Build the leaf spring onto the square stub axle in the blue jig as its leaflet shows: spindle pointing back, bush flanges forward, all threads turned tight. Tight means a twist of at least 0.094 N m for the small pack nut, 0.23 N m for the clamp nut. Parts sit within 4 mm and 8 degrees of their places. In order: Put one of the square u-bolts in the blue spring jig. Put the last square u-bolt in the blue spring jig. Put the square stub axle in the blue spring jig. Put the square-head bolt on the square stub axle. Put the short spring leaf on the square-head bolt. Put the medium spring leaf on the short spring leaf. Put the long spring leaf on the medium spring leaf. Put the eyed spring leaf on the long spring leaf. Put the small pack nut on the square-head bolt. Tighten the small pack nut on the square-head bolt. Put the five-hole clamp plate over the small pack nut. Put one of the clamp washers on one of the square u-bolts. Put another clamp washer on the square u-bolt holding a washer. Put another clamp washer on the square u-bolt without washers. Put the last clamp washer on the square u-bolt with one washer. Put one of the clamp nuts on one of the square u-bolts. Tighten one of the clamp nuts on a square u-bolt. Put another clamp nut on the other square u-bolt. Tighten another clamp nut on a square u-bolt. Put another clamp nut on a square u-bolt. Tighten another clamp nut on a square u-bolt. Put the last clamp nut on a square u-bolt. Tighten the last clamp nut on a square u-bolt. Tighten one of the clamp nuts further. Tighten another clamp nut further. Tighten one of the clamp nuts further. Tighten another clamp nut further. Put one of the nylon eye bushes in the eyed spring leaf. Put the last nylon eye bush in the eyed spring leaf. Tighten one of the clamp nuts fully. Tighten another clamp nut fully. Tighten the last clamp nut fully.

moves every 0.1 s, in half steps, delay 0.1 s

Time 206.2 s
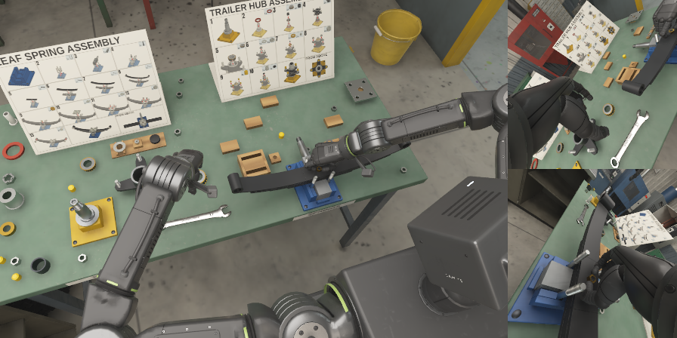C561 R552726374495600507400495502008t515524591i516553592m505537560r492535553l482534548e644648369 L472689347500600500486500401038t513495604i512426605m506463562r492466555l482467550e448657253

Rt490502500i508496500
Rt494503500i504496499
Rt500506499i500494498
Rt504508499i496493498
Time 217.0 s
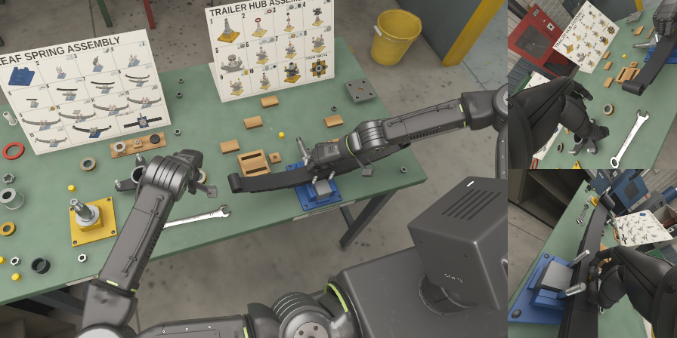C561 R552726374495600507400495502002t509528591i520548592m505537560r492535553l482534548e644648369 L472689347500600500486500401038t513495604i512426605m506463562r492466555l482467550e448657253

Rt506505497i498495497
Ri499495497
Rt504506498
Rt502498500i499502499
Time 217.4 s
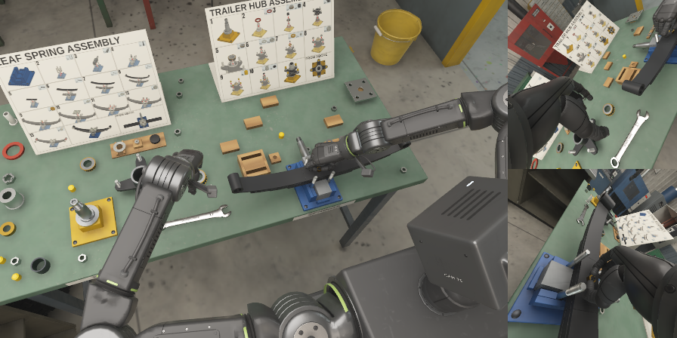C561 R552726374495600507400495501003t514527591i516549592m505537560r492535553l482534548e644648369 L472689347500600500486500401038t513495604i512426605m506463562r492466555l482467550e448657253

Rt501497500i499505500
Rt500497500i500505500
Rt496498500i503503500
Rt492500500i507499500
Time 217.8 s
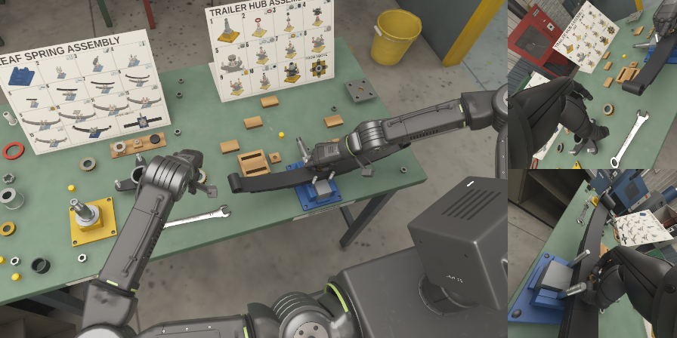C561 R552726374495600507400495502008t515525591i515553592m505537560r492535553l482534548e644648369 L472689347500600500486500401038t513495604i512426605m506463562r492466555l482467550e448657253

Rt490501500i509497500
Rt492503500i506496500
Rt498505500i502495499
Rt503507499i498493498
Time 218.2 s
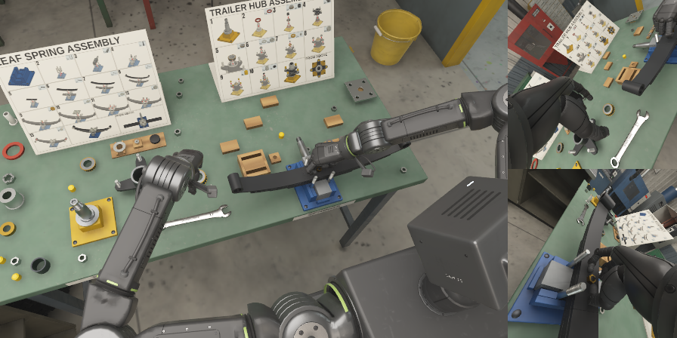C561 R552726374495600507400495502005t505526591i524550592m505537560r492535553l482534548e644648369 L472689347500600500486500401038t513495604i512426605m506463562r492466555l482467550e448657253

Rt505508498i495492497
Rt505505499
Rt505504498
Rt506504498i497496498
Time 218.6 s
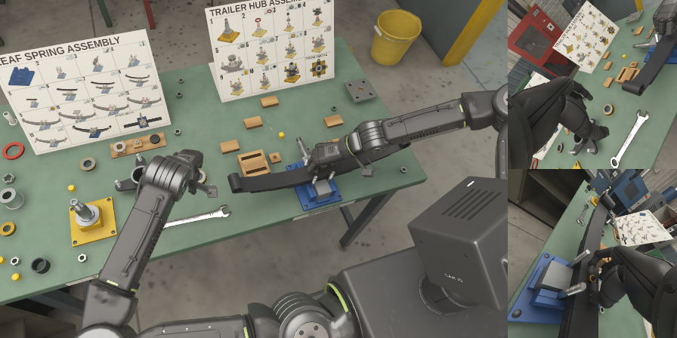C561 R552726374495600507400495502001t507529591i522547591m505537560r492535553l482534548e644648369 L472689347500600500486500401038t513495604i512426605m506463562r492466555l482467550e448657253

hold
Rt506505497i497496497
Rt506505497i497496497
Rt506505497i496496497
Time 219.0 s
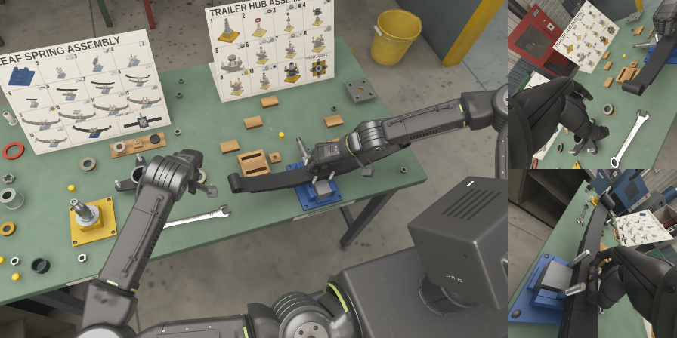C561 R552726374495600507400495502002t510528591i519548592m505537560r492535553l482534548e644648369 L472689347500600500486500401038t513495604i512426605m506463562r492466555l482467550e448657253

Rt505505497
Rt504505498
Rt502499500i500501500
Rt501497500i499504500
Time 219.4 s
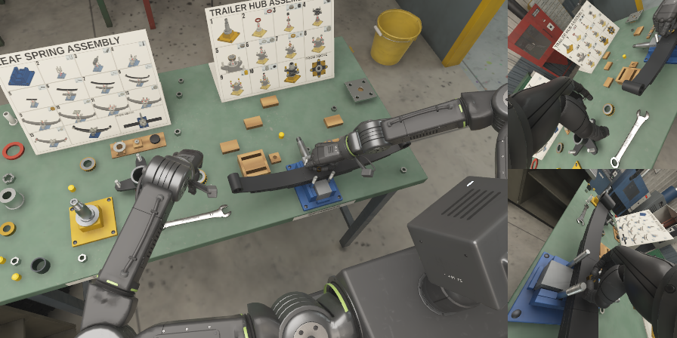C561 R552726374495600507400495501003t515527591i515549592m505537560r492535553l482534548e644648369 L472689347500600500486500401038t513495604i512426605m506463562r492466555l482467550e448657253

Ri500505500
Rt498498500i502503500
Rt493499500i506500500
Rt490501500i509497500
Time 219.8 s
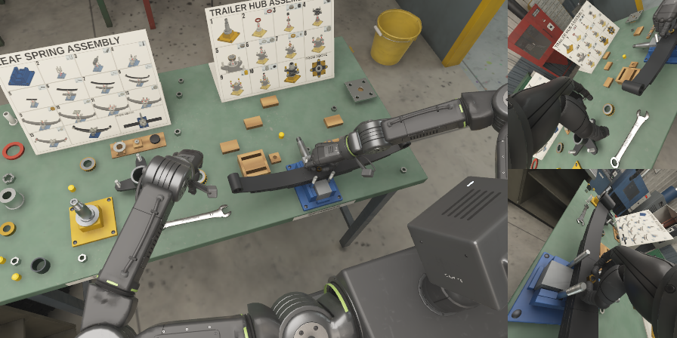C561 R552726374495600507400495502008t515524591i516553592m505537560r492535553l482534548e644648369 L472689347500600500486500401038t513495604i512426605m506463562r492466555l482467550e448657253

R503500499t490502500
Rt495504500i503496499
Rt501506499i498494498
Rt505508499i496492498
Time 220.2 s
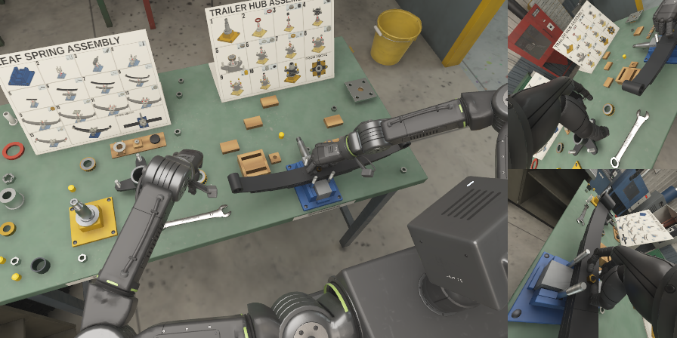C561 R552726374495600507400495502004t505527591i524549591m505537560r492535553l482534548e644648369 L472689347500600500486500401038t513495604i512426605m506463562r492466555l482467550e448657253

Rt506506499
hold
Rt506504498i497496497
Ri496496497
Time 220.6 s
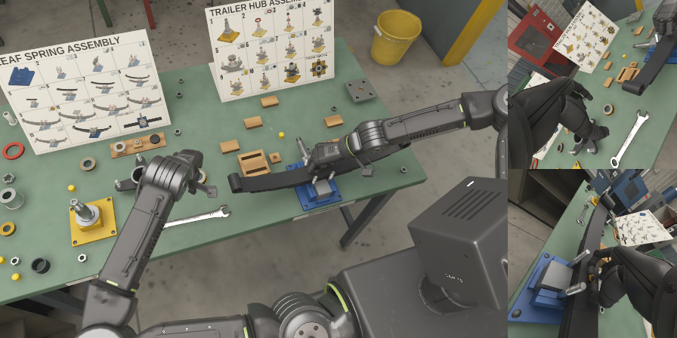C561 R552726374495600507400495502000t507529591i522546592m505537560r492535553l482534548e644648369 L472689347500600500486500401038t513495604i512426605m506463562r492466555l482467550e448657253

Rt507504498
Ri496496497
Rt506505497
Rt506505497i497495497
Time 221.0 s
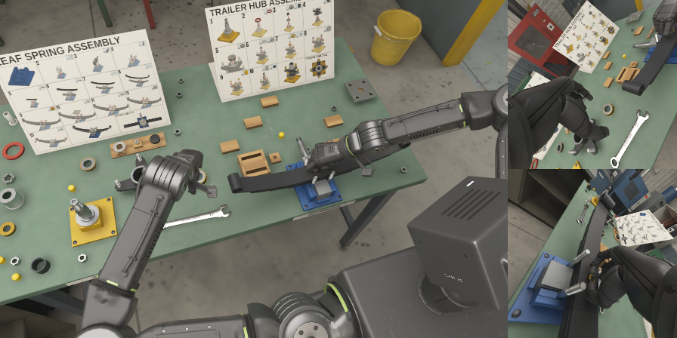C561 R552726374495600507400495502002t511528591i519548592m505537560r492535553l482534548e644648369 L472689347500600500486500401038t513495604i512426605m506463562r492466555l482467550e448657253

hold
Rt502499500i498500500
Rt501498500i499503500
Rt501497500i499505500
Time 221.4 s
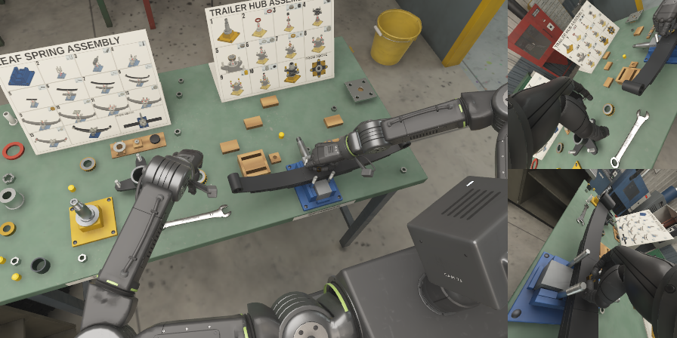C561 R552726374495600507400495501004t515527591i515549592m505537560r492535553l482534548e644648369 L472689347500600500486500401038t513495604i512426605m506463562r492466555l482467550e448657253

Rt500497499i501504499
Rt495498499i504502499
Rt491500500i508498499
Rt490502500i509496500
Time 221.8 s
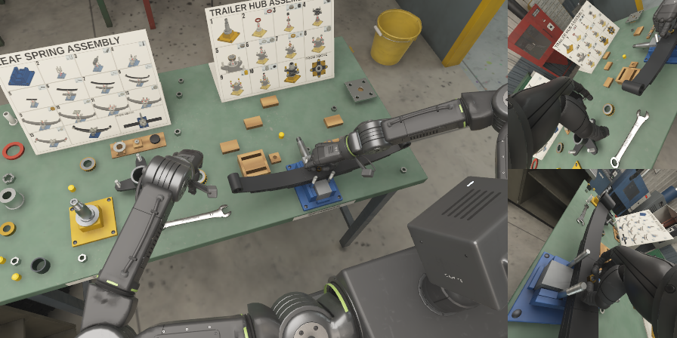C561 R552726374495600507400495502009t513524590i517554591m505537560r492535553l482534548e644648369 L472689347500600500486500401038t513495604i512426605m506463562r492466555l482467550e448657253

Rt493503500i505496500
Rt499505500i501495500
Rt504507499i497493498
Rt506508499i496492498
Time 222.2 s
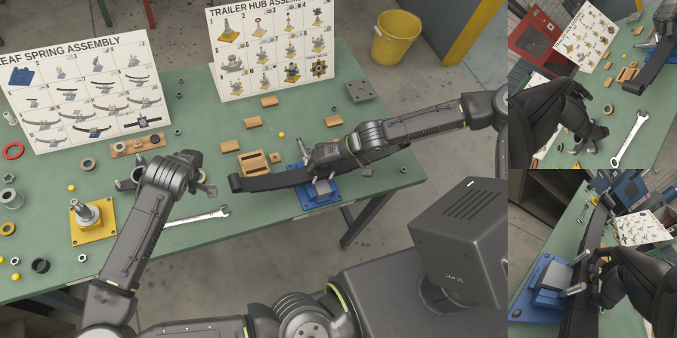C561 R552726374495600507400495502002t505528590i524548591m505537560r492535553l482534548e644648369 L472689347500600500486500401038t513495604i512426605m506463562r492466555l482467550e448657253

Rt505505499i496495498
Rt505504499
Rt505504498
Rt506504498i497496497
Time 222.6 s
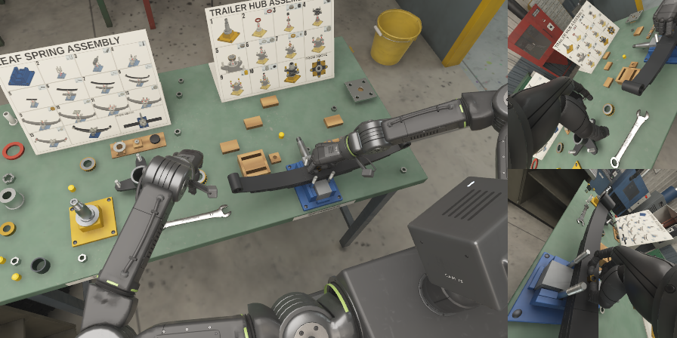C561 R552726374495600507400495502001t508528591i521547592m505537560r492535553l482534548e644648369 L472689347500600500486500401038t513495604i512426605m506463562r492466555l482467550e448657253

Ri497496497
Rt505505497i496496497
Rt504505497
Rt504505497
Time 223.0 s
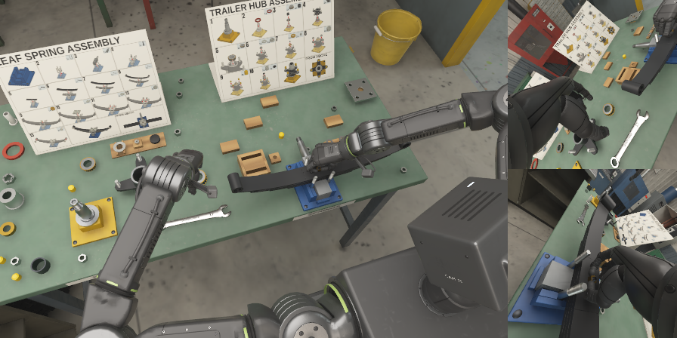C561 R552726374495600507400495501003t513527591i518548592m505537560r492535553l482534548e644648369 L472689347500600500486500401038t513495604i512426605m506463562r492466555l482467550e448657254

Rt504506497i499495497
Rt501499499i498501499
Rt501497499i499504499
Rt499497500i499504499
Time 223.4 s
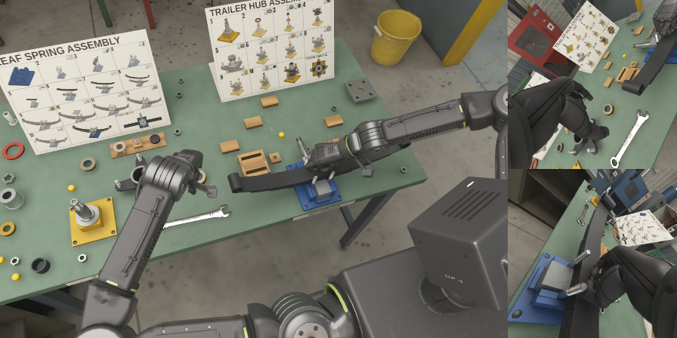C561 R552726374495600507400495501004t516527590i515550592m505537560r492535553l482534548e644648369 L472689347500600500486500401038t513495604i512426605m506463562r492466555l482467550e448657254

Rt496498500i502503500
Rt492500500i506500500
Rt490501500i509497500
Rt492503500i507496500
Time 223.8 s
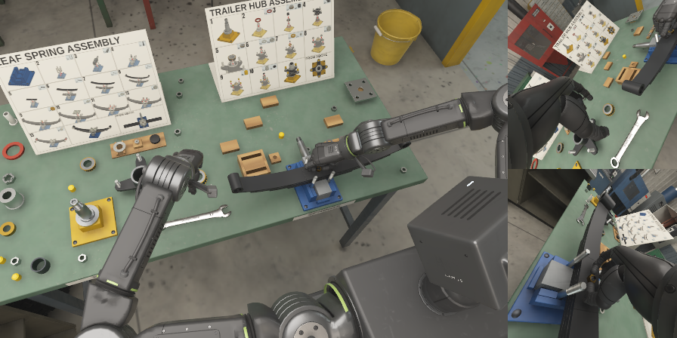C561 R552726374495600507400495502008t511525590i519553591m505537560r492535553l482534548e644648369 L472689347500600500486500401038t513495604i512426605m506463562r492466555l482467550e448657253

Rt497504500i503495499
Rt502506500i498494499
Rt505507499i496493498
Rt505505499
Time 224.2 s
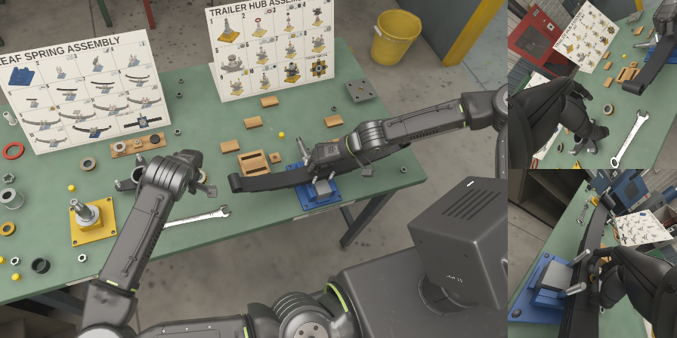C561 R552726374495600507400495502001t506529590i523547591m505537560r492535553l482534548e644648369 L472689347500600500486500401038t513495604i512426605m506463562r492466555l482467550e448657253

Rt505504499
Ri497496497
Rt505504498i496496497
Rt506504498
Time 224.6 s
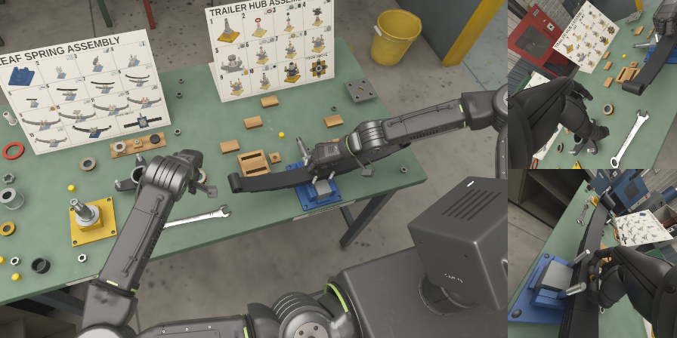C561 R552726374495600507400495502001t509529591i522547591m505537560r492535553l482534548e644648369 L472689347500600500486500401038t513495604i512426605m506463562r492466555l482467550e448657253

Ri496496497
Rt506504497
Rt505505497
R503500499t505505497
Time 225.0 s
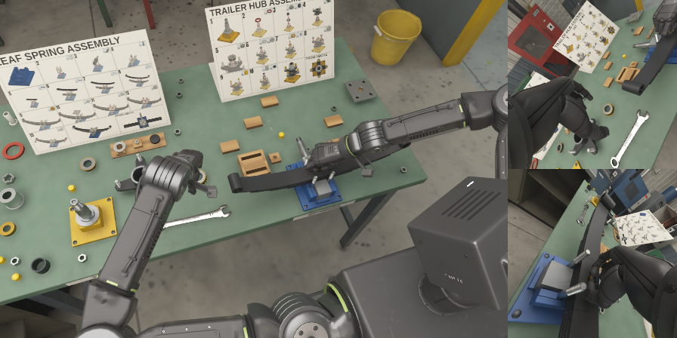C561 R552726374495600507400495501003t513527591i517549591m505537560r492535553l482534548e644648369 L472689347500600500486500401038t513495604i512426605m506463562r492466555l482467550e448657253

Rt502499500i498500500
Rt502498500i498504500
Rt501497500i498505500
Rt499498500i501504500
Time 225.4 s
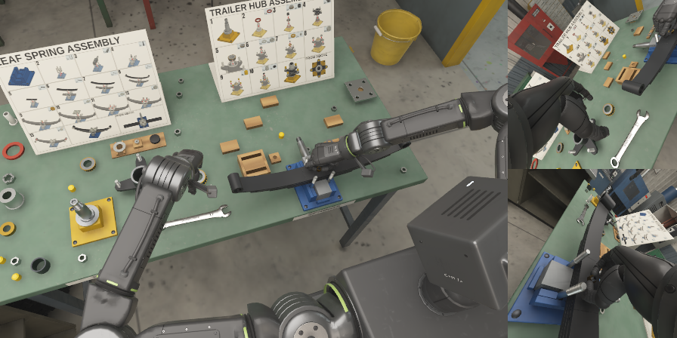C561 R552726374495600507400495501005t515526591i515551592m505537560r492535553l482534548e644648369 L472689347500600500486500401038t513495604i512426605m506463562r492466555l482467550e448657253

Rt494499500i505501500
Rt491500500i509498500
Rt490502500i508496500
Rt494503500i504495500
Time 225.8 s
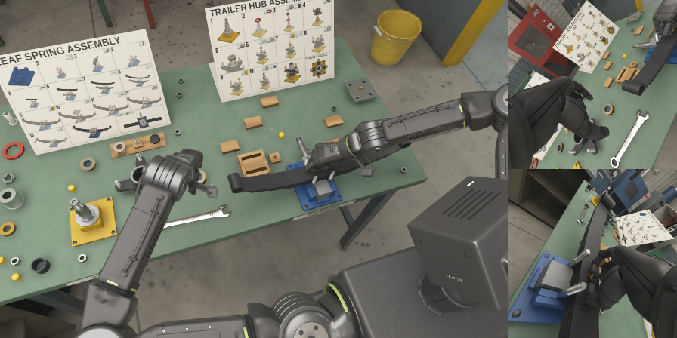C561 R552726374495600507400495502007t509525591i521552592m505537560r492535553l482534548e644648369 L472689347500600500486500401038t513495604i512426605m506463562r492466555l482467550e448657253

Rt500505499i500494498
Rt504507499i496493498
Rt506507498i496493497
Rt505505499i497496499
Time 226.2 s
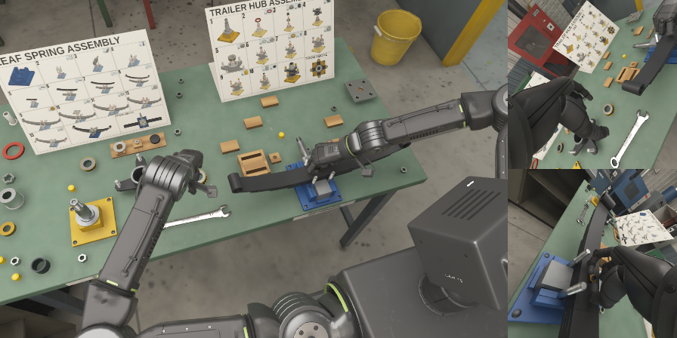C561 R552726374495600507400495502001t506529590i523546590m505537560r492535553l482534548e644648369 L472689347500600500486500401038t513495604i512426605m506463562r492466555l482467550e448657253

Rt505504499i497496498
Rt505504498
Rt505504498i496496498
Rt505504497
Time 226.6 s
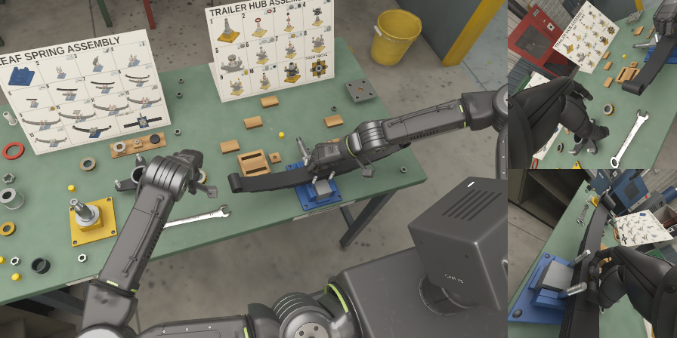C561 R553726374495600507400495501001t510529591i521547591m505537560r492535553l482534548e644648369 L472689347500600500486500401038t513495604i512426605m506463562r492466555l482467550e448657253

Rt505504497i496496497
Rt505505497
hold
Rt503506498i500495497
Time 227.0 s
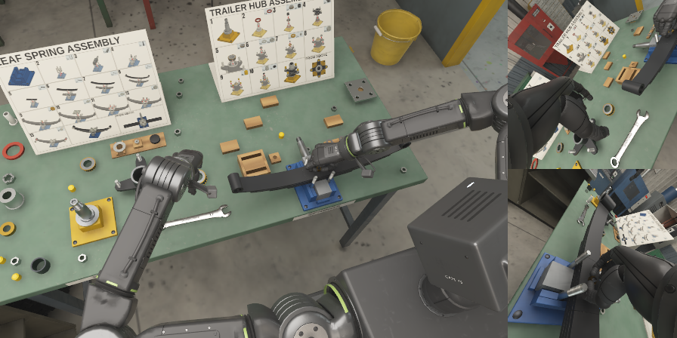C561 R552726374495600507400495501004t514527591i516549592m505537560r492535553l482534548e644648369 L472689347500600500486500401038t513495604i512426605m506463562r492466555l482467550e448657254

Rt501499500i500502499
Rt501497500i500505499
Rt499497500
Rt495498500i503503500
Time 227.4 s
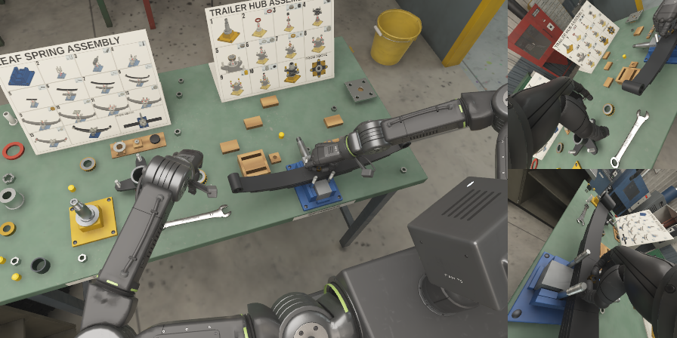C561 R552726374495600507400495502006t516525591i515552591m505537560r492535553l482534548e644648369 L472689347500600500486500401038t513495604i512426605m506463562r492466555l482467550e448657254

Rt491500500i507499500
Rt490501500i509496500
Rt493503500
Rt498504499i502495499
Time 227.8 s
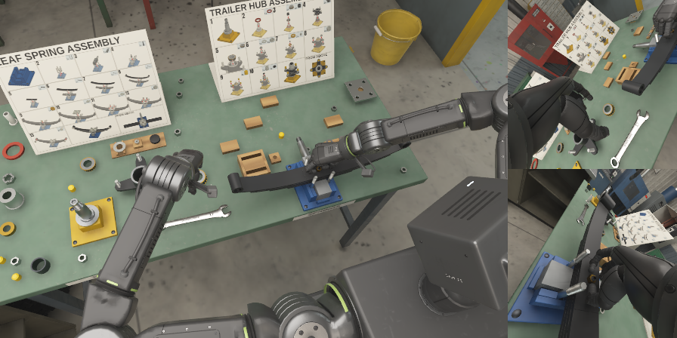C561 R552726374495600507400495502006t507525591i523551591m505537560r492535553l482534548e644648369 L472689347500600500486500401038t513495604i512426605m506463562r492466555l482467550e448657253

Rt502507499i497493498
Rt505508499i495492498
Rt505505499
Rt505504499i497496498
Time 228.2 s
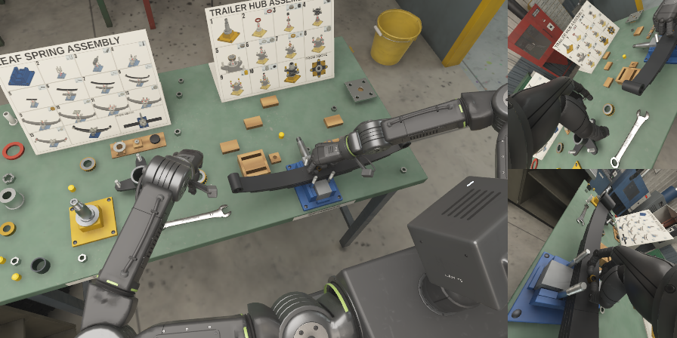C561 R552726374495600507400495502000t507529590i523546591m505537560r492535553l482534548e644648369 L472689347500600500486500401038t513495604i512426605m506463562r492466555l482467550e448657253

Rt505504498
Rt505504498i496496497
Rt506504498
Rt506504498i496496497
